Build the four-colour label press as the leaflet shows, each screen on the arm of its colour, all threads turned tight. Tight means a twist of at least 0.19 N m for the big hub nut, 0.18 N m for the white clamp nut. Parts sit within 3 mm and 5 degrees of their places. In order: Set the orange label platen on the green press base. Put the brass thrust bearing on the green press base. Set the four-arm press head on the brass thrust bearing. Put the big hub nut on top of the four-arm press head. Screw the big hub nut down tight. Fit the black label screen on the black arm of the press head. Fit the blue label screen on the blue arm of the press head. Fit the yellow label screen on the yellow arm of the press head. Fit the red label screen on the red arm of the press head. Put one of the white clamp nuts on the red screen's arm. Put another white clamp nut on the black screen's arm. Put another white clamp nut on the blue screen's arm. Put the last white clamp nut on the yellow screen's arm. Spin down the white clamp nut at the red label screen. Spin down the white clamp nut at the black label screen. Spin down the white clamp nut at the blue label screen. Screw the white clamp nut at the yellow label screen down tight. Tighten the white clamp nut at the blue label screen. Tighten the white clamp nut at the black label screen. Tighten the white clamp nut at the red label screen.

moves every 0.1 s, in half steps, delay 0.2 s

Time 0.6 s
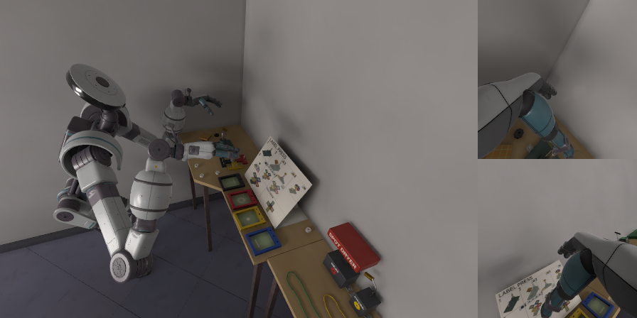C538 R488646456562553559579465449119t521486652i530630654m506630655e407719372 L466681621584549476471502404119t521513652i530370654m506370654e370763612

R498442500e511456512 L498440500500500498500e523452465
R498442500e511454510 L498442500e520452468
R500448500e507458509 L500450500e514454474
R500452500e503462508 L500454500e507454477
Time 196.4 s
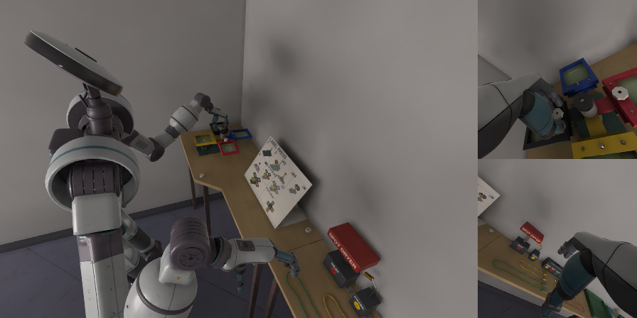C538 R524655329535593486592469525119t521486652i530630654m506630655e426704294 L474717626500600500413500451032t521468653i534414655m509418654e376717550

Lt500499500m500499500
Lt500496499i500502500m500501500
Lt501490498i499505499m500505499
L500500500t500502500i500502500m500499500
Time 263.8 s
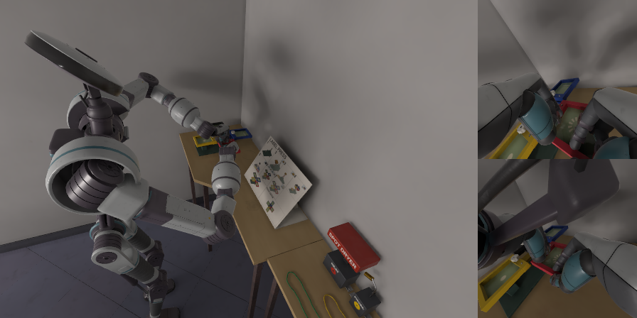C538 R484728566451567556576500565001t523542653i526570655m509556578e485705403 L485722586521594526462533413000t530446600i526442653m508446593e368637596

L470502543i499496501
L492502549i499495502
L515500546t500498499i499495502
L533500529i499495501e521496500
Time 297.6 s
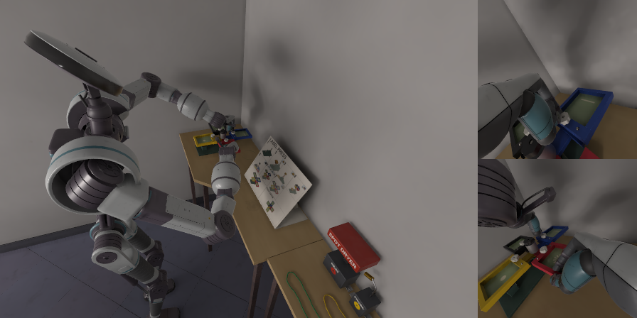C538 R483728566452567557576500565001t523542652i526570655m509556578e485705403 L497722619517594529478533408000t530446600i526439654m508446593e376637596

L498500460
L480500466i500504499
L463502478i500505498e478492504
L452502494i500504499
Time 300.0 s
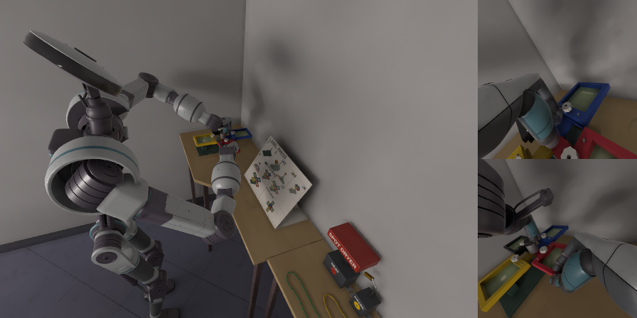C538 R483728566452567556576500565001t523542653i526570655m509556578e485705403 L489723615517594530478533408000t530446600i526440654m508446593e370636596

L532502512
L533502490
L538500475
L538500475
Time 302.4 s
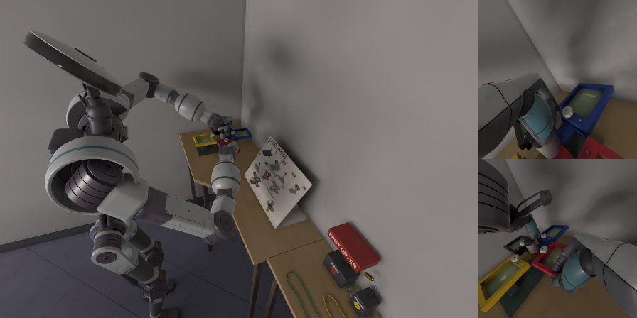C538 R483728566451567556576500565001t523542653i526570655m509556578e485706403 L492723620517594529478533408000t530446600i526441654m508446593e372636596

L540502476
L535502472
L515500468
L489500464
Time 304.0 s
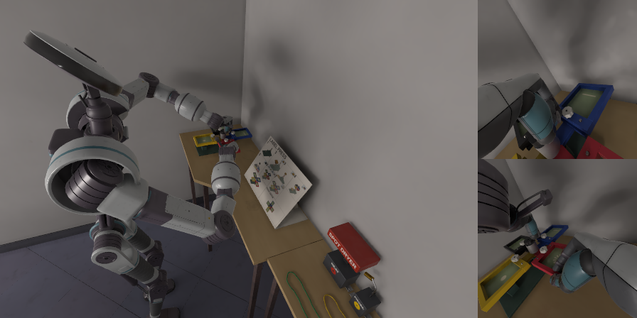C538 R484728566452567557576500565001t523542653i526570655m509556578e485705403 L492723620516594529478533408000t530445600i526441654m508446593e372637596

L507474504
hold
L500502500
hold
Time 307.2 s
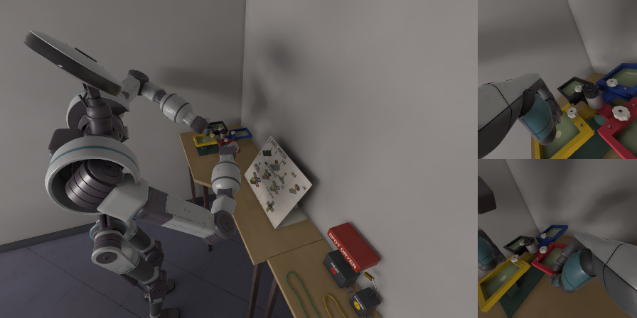C538 R483728566452567557576500565001t523542653i526570655m509556578e485705403 L454719599505594533511532406000t530446600i526440654m508446593e356635596

L510514519
L519506536
L529500537
L536500526
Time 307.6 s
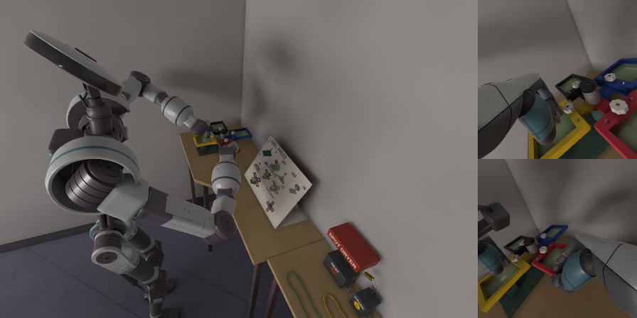C538 R483728566452567557576500565001t523542653i526570655m509556578e485705403 L455723602505594533511532406000t530446600i526440654m508446593e357636596

L540500506
L539500489
L528500471e538504499
L513500461
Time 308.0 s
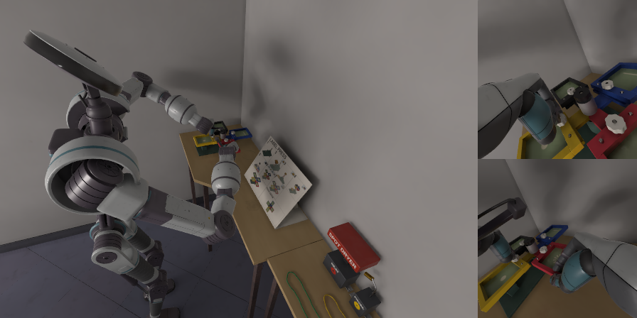C538 R484728566452567557576500565001t523542653i526570655m509556578e485705403 L463723606505594533511532406000t530446600i526439654m508446593e363637596

L492500461
L475500465i500503499
L458502481501500501500i500502499
L446502498
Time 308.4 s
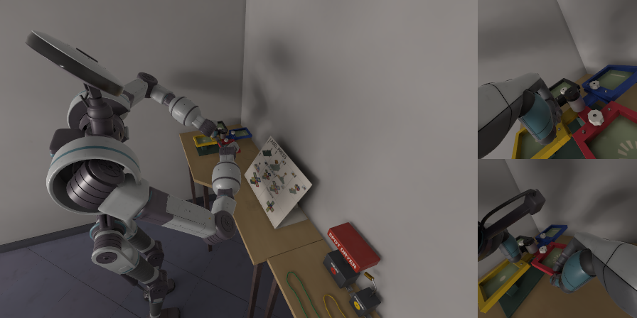C538 R484728566451567557576500565001t523542653i526570655m509556578e485705403 L465723599506594533510532406000t530446600i526440654m508446593e367637596

L452502521
L467502537i499499500
L491502546i499498501
L512502543i499498501
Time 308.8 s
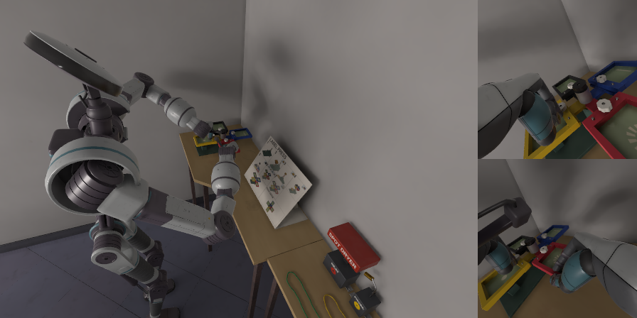C538 R483728566452567557576500565001t524542653i526570655m509556578e485706403 L456723599505594534510533406000t529447600i526443653m508446593e359637596

L529500531i499497501e516494501
L536500516
L539500495
L531504480
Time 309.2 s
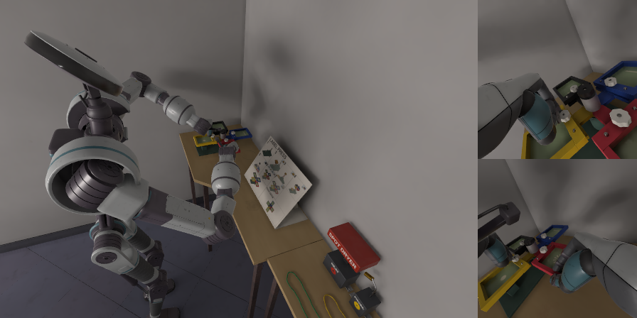C538 R484728566452567557576500565001t523542653i526570655m509556578e485705403 L459723606505594533510533406000t530446600i526440654m508446593e361636596

L519500466
L502498462
L482500463i500504499
L464500471i500506498
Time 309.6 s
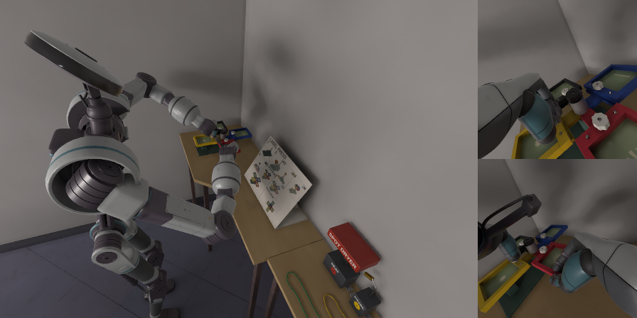C538 R484728566452567557576500565001t523542653i526570655m509556578e485705402 L465723602505594534510533406000t530445600i525436655m508446593e367638596

L448500489i500505498
L444502509i500501500
L461502529i500499500
L478502542i499497501e469484502
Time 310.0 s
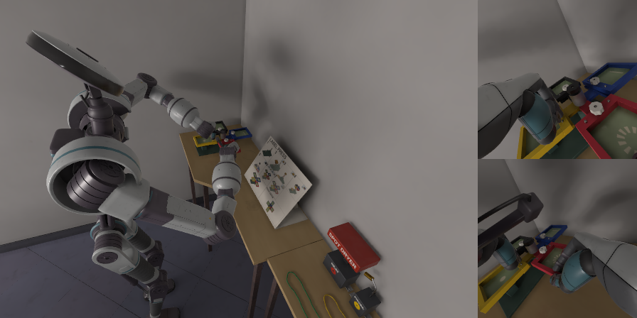C538 R483728566451567557576500565001t523542653i526570655m509556578e485705403 L460723597505594534510533406000t530446600i527446651m508446593e362637596

L502502542i499497501
L521502540i499494502
L535502523i499495502
L543500509i499497501
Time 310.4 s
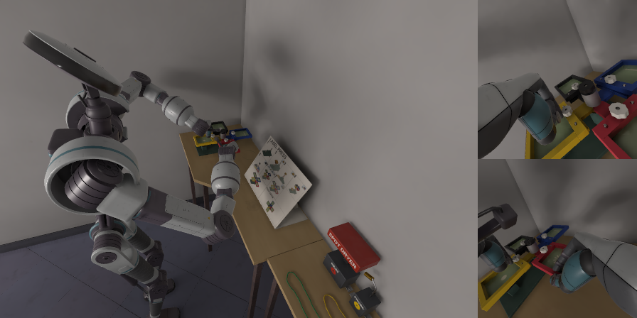C538 R483728566452567557576500565001t523542653i526570655m509556578e485705403 L456723604505594534510533406000t530446600i527444652m508446593e358636596

L539500486i499499501
L528500471i500501500
L509500463i500503499
L491500462i500501500
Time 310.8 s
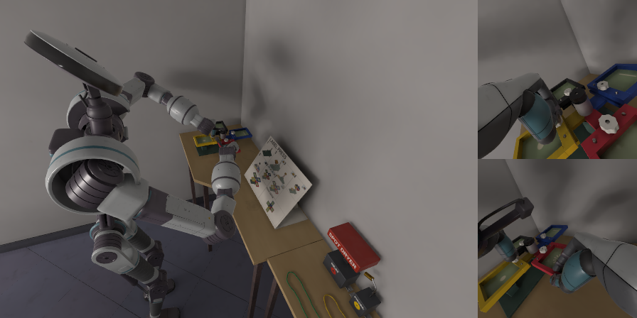C538 R484728566452567557576500565001t523542653i526570655m509556578e485705403 L465723604505594534510533406000t530445600i525437655m508446593e366637596

L473502468
L456502480i500502499e476492503
L443502501i499502499
L446502522i499497501
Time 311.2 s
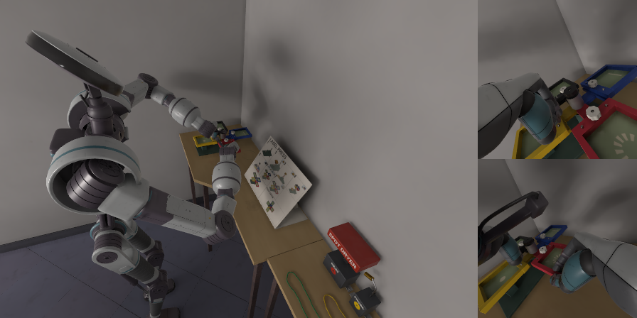C538 R484728566451567557576500565001t523542653i526570655m509556578e485705403 L465723597506594534509533406000t530445600i527441654m508446593e366638596

L468500539i498495502
L491502546i498494502
L513502549
L527500542i499497501
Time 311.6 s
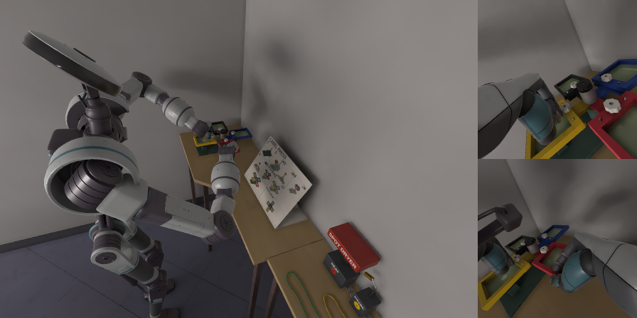C538 R483728566452567557576500565001t523542653i526570655m509556578e485705403 L455723601506594534510533406000t530445600i526442653m508446593e358636596

L532500518i500500501
L535500491i499496501
L540502476i500499500e547506499
L538502472e545504497
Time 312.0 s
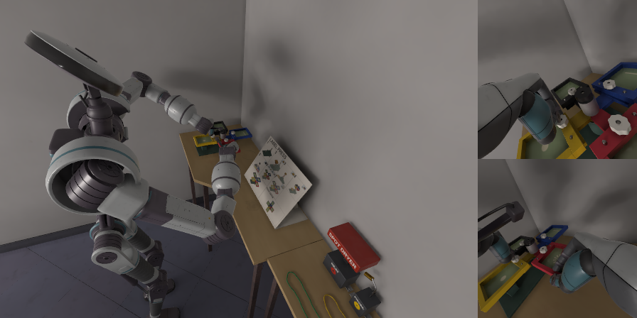C538 R483728566452567557576500565001t523542653i526570655m509556578e485705403 L461723607505594533510533406000t530445600i526439654m508446593e362637596

L515500468
L487500464
L469502462
L468502466
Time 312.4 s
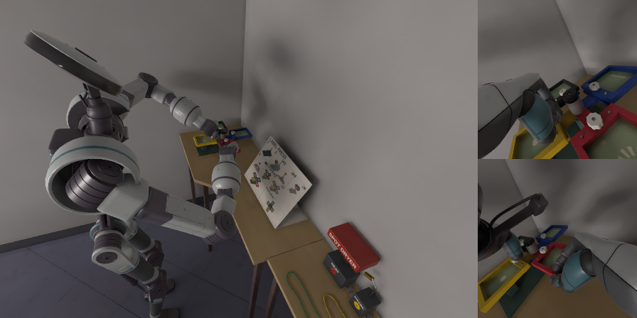C538 R484728566452567557576500565001t523542653i526570655m509556578e485705403 L466723601505594534510533406000t530446600i526441653m508446593e368638596

L460500488i499498501
L458500514i499497501
L458500527i499498501
L461502529
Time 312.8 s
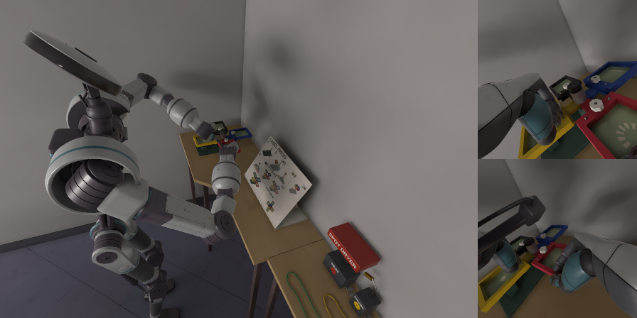C538 R483728566451567557576500565001t523542653i526570655m509556578e485705403 L460723596505594534510533406000t529447600i526443653m508446593e363638596

L476502521
hold
hold
hold
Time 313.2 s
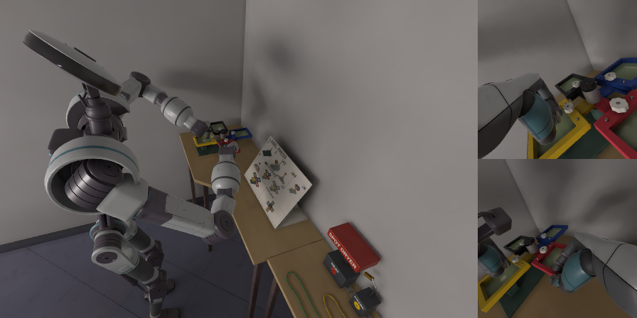C538 R483728566452567557576500565001t523542653i526570655m509556578e485705403 L453724600505594534510533406000t530445600i526440654m508446593e357636596

L511500518
L520500534
L527500542e511492502
L528500535
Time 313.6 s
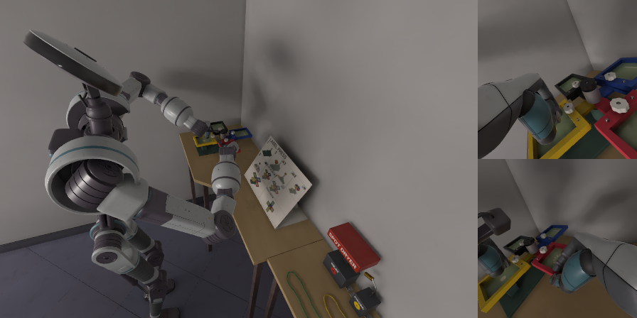C538 R483728566452567557576500565001t523542653i526570655m509556578e485705403 L455723604505594534510533406000t530445600i526440654m508446593e357636596

L532500512
L536500489i500501500
L538502475i500501500
L535502472i500501500
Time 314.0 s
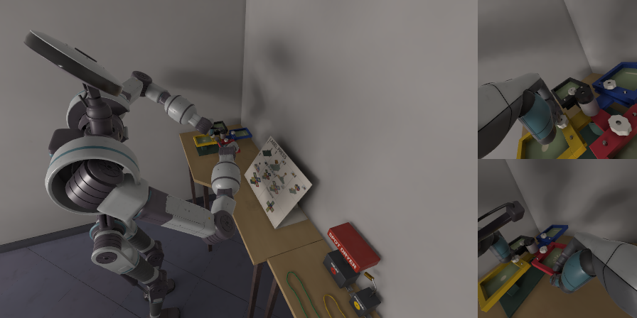C538 R483728566452567557576500565001t523542653i526570655m509556578e485705403 L461723607505594533510533406000t530445600i526441654m508446593e362636596

L512500468i500501500
L489500464
L472500462i500501500
L470502465i500501500
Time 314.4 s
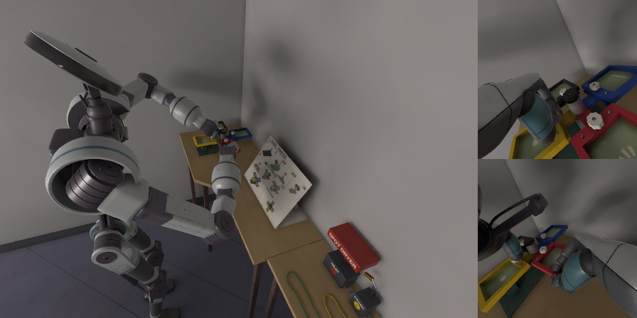C538 R484728566452567557576500565001t523542653i526570655m509556578e485705403 L466723601505594534510533406000t530446600i526440654m508446593e367638596

L458502487i499500500e476492503
L457500512i500499500e462486504
L458500527e455486503
L462500533i499497501e453488501
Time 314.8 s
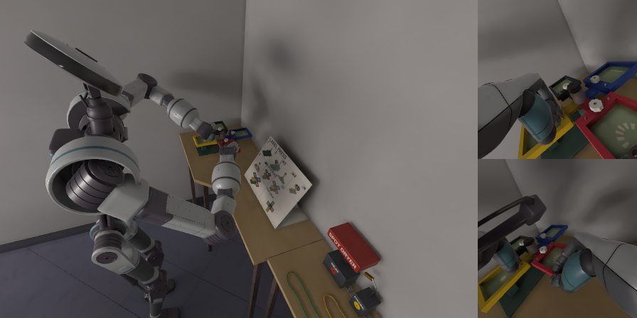C538 R483728566451567557576500565001t523542653i526570655m509556578e485705403 L460723596505594534510533406000t530446600i526443653m508446593e363637596

L485502538i499497501e473492500
L512500538i500499500e497494500
L526500540
L529500537
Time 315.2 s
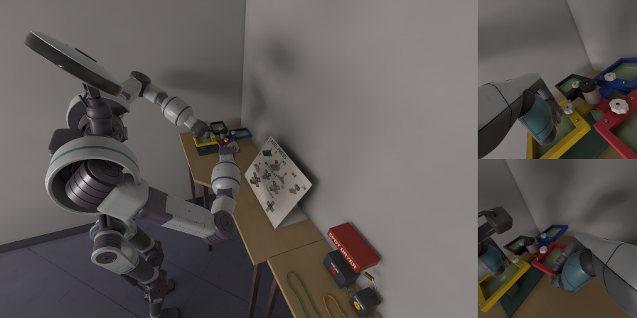C538 R483728566452567557576500565001t523542653i526570655m509556578e485705403 L455723602505594534510533406000t530446600i526440654m508446593e358635596

L531500514i500499500
L535502488
L540502474
L538500472
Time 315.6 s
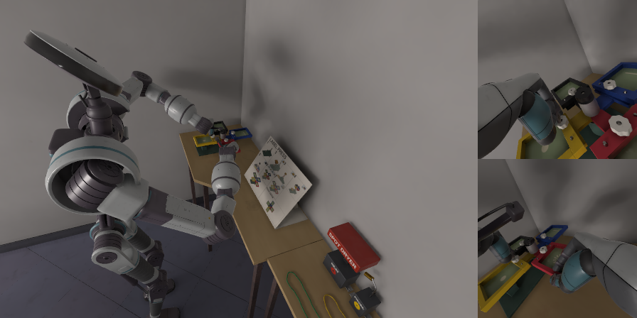C538 R483728566452567557576500565001t523542653i526570655m509556578e485705403 L461723607505594533510533406000t530446600i526441653m508446593e362636596

L514500469i499498501
L487500464
L472500462i500499500
L471498463i500501500
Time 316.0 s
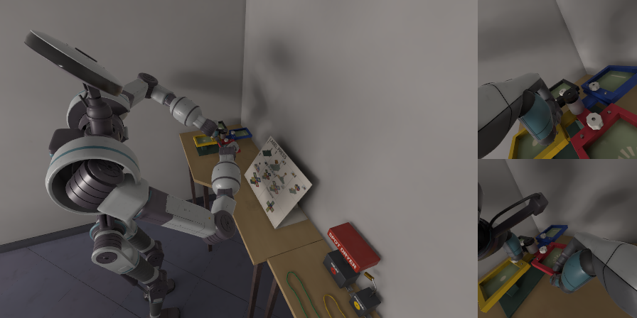C538 R484728566452567557576500565001t523542653i526570655m509556578e485705403 L466723601505594534510533406000t530446600i526440654m508446593e367638596

L469484475e485490502
L477470490e483482504
L490474499
L499492501
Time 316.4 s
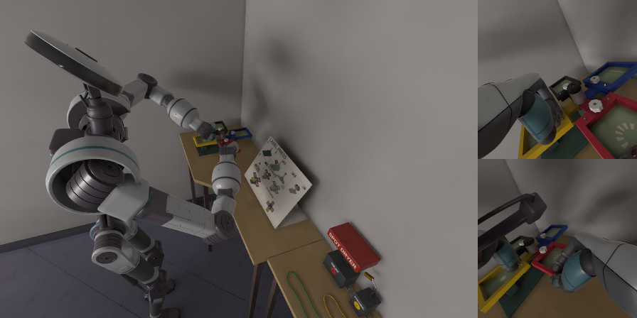C538 R483728566452567557576500565001t523542653i526570655m509556578e485705403 L461721595506594534510533406000t530446600i526440654m508446593e365637596

hold
hold
hold
hold
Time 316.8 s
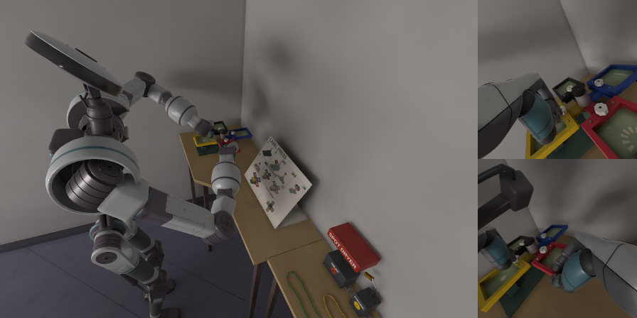C538 R484728566452567557576500565001t523542653i526570655m509556578e485705403 L461719595505594534510533406000t530445600i526440654m508446593e364636596

Lt500499503i500497501m500500501
Lt499502521i498482504m500499513
Lt496523546i502455505m499488538
Lt493551548i505445501m499453555
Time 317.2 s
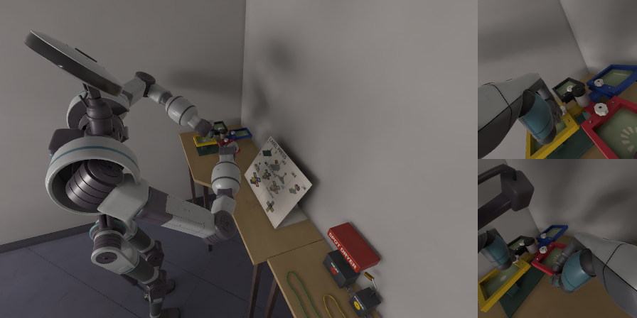C538 R483728566452567557576500565001t523542653i526570655m509556578e485705403 L461719595505594534510533406000t530445602i526438654m508446594e364636596

Lt494562528i507457497m501429543
Lt497542507i507473495m502440519
Lt499520498m502472502
Lt499508498m501490500
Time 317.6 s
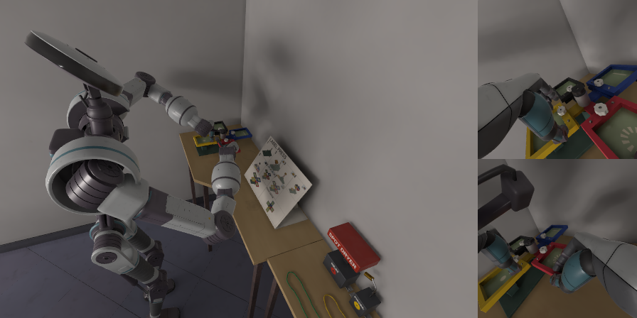C538 R484728566452567557576500565001t523542653i526570655m509556578e485705403 L461719595505594534510533406096t522501655i531380656m508388655e364636596

Lm500496500
hold
hold
L512482516493494499500t500497501i500505501m500503500
L526464537484488499500t500493501i500509501m500507500
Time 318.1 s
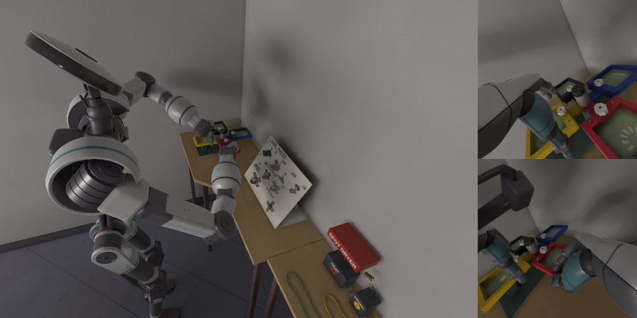C538 R484728566452567557576500565001t523542653i526570655m509556578e485705403 L461719595505594534510533406119t521513652i534371654m509370655e364636596

L539446559476482500500t500490501i500511500m500510500
L541450566470480500500t500490500i500510500m500511500
L520476550470478500500t500490500i500509500m500510500
L491512522472478502500t500490500i500510500m500510500
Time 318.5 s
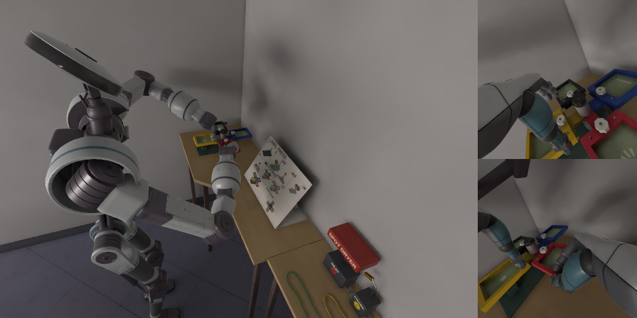C538 R484728566452567557576500565001t523542653i526570655m509556578e485705403 L466711603503597522519521404103t521504653i534382655m509379654e365632597

L471534493475480501500t500490500i500511500m500511500
L469534478480484501500t500489500i500511500m500511500
L479522481t500489500i500510500m500511500
L492510491496496502500t500490500i500510500m500511500
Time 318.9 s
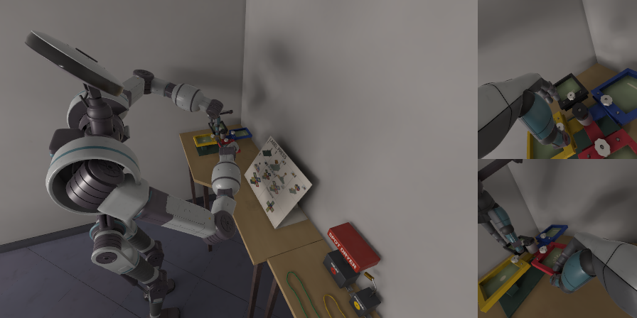C538 R484728566452567557576500565001t523542653i526570655m509556578e485705403 L464714605501600503533502406077t521492653i534396655m509393654e363633597

Lt500490500i500511500m500511500
Lt500491500i500511500m500511500
Lt500491500i500505500m500510500
Lt500492500i500504500m500505500
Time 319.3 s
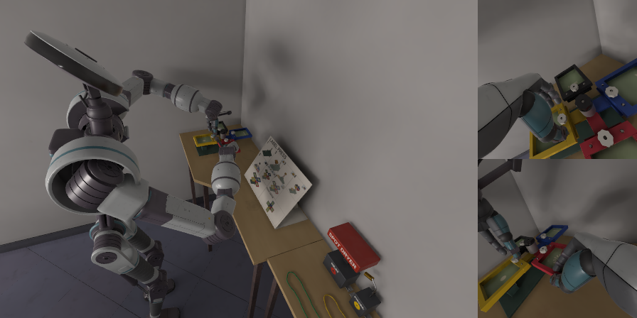C538 R484728566452567557576500565001t523542653i526570655m509556578e485705403 L463716603500600500536500407050t521479653i534409655m509407655e363633597

Lt500497500m500503500
Lt500497500
L500504500t500497499i500503499m500503499
L499514499t500498500i500501500m500501500e503496500
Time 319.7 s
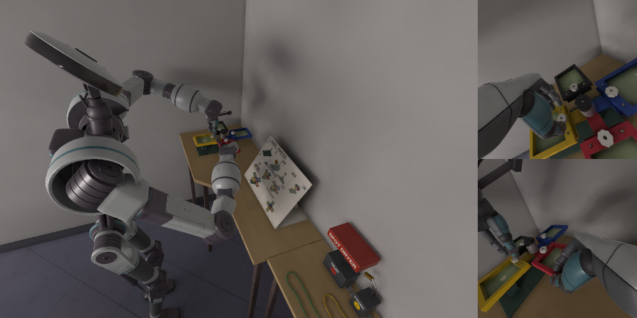C538 R483728566452567557576500565001t523542653i526570655m509556578e485705403 L463716603500600500536500407036t521471653i534415655m509415655e363633597

L496526499
L496530499501502499500i500499500
L496532496
L497518497
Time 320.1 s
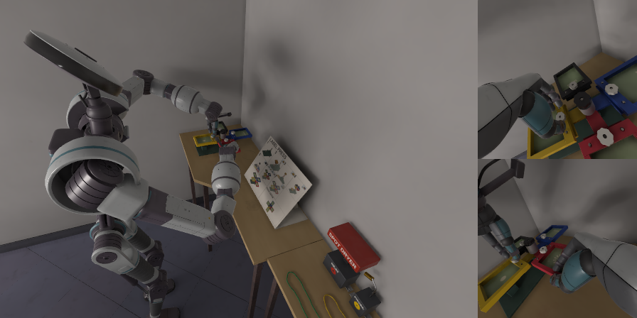C538 R484728566452567557576500565001t523542653i526570655m509556578e485705403 L462721602500600500535500406033t521469653i534416655m509416655e364633597

L499508499
hold
hold
hold
Lt500497500i500503500m500504500
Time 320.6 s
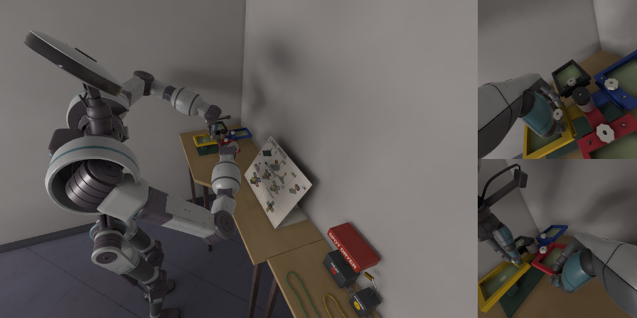C538 R484728566452567557576500565001t523542653i526570655m509556578e485705403 L462722602500600500535500406032t522468653i534415654m509416655e364634597

Lt500495500i500504500m500505500
Li500504500m500505500
Lt500495500i500504500m500505500
Lt500496500i500504500m500505500
Lt500501500i500504500m500505500
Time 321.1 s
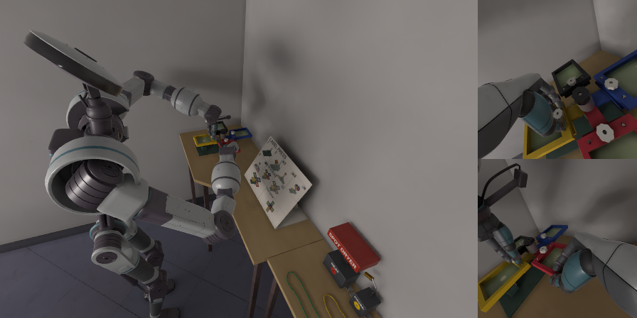C538 R484728566452567557576500565001t523542653i526570655m509556578e485705403 L462722602500600500535500406024t522464653i534420654m509421655e364634597

Li500502500m500501500
Lt501488497i499504499m500504498
Lt502475492i498508497m500509495
Lt503467488i498513495m499513493
L501502501t503470489m499513494
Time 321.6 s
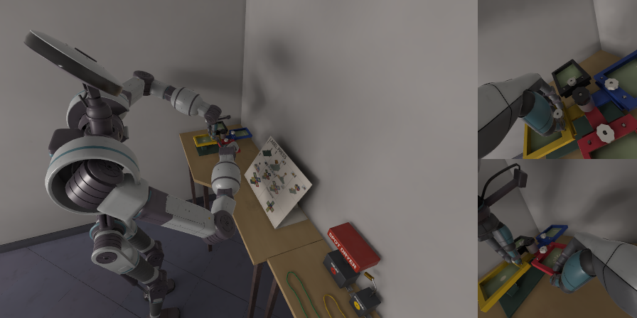C538 R483728566452567557576500565001t523542653i526570655m509556578e485705403 L462722602500600500535500406018t522462653i533423655m509425654e364634597

L503502503
L504502501500522500500
L504504501500562500500
L501502501500594500500
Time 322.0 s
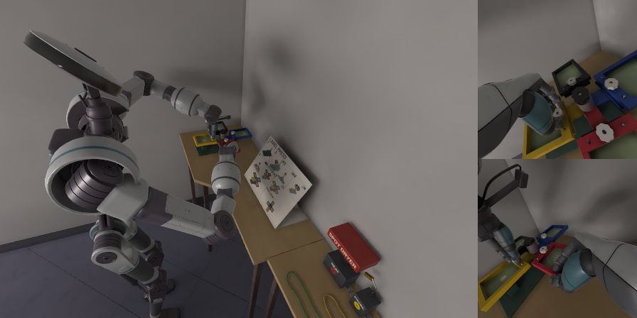C538 R483728566452567557576500565001t523542653i526570655m509556578e485705403 L462723602500600500531500405016t521460653i534423654m509425654e363634597

L501502501500608500500
L503502500500588500500
L503502500500548497500
Lt497474490i497515495
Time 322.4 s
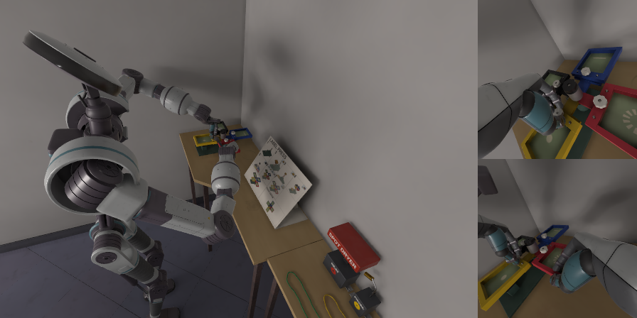C538 R483728566452567557576500565001t523542653i526570655m509556578e485705403 L461723602499600500467500406013t526458652i534423654m508427653e345631596

L507502498
hold
L506502500500502500500
Lt495473490m500509496
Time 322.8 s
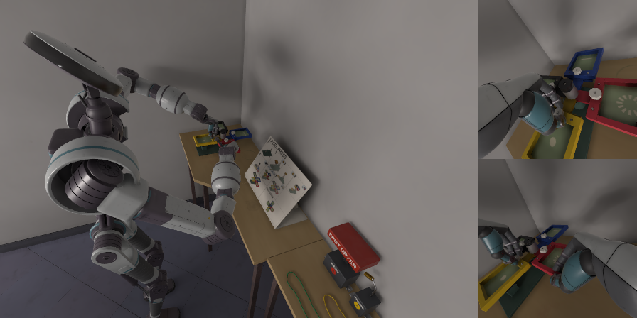C538 R483728566452567557576500565001t523542653i526570655m509556578e485705403 L461723602500600500461500408013t527459652i533423654m508428653e343630595

hold
hold
L506502500500514500500t494474490i498515495
L507502501500528500500
L506500502500534500500
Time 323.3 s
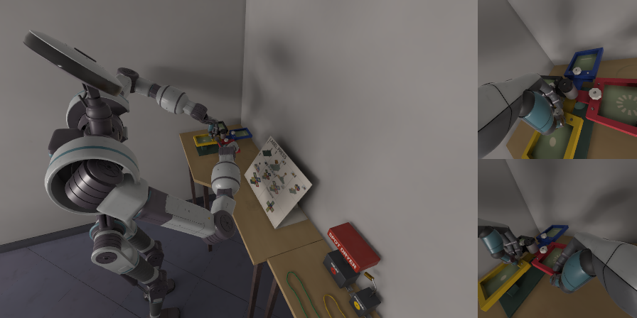C538 R483728566452567557576500565001t523542653i526570655m509556578e485705403 L462723602500600500458500409013t526459653i533423654m508427653e342630595

L506500502500536500500
L504500501500546500500
L504500501499554499500
L504500501500540497500
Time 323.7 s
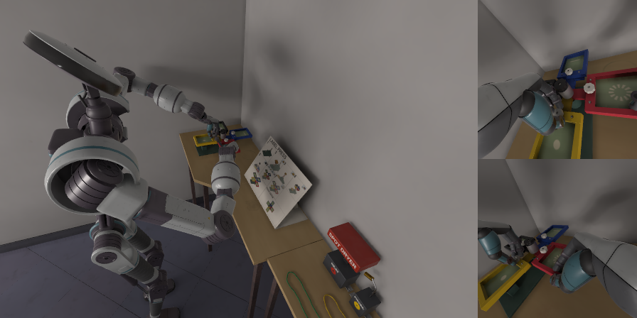C538 R483728566452567557576500565001t523542653i526570655m509556578e485705403 L462723602499600500436500423014t524459653i534424654m508427653e337629594

L504500501500518497500
L506502500499506499500t495473490i498513496
hold
L506500500500502500500
